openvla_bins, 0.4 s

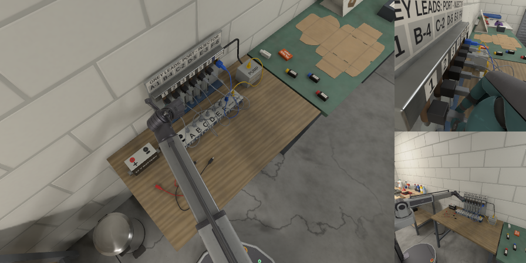R -123 -116 1105, -30 -3 95, 81 -53 24, 0, tips 15 41 120, 16 63 122, 7 32 70, -8 28 64, -17 31 57. Base. Camera 1949, -2 -43 -90

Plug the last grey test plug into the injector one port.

127 127 128 128 128 128 0 126 129 128 128 128 128 128 128 128 128 128 128 129 128 127 128 128 128
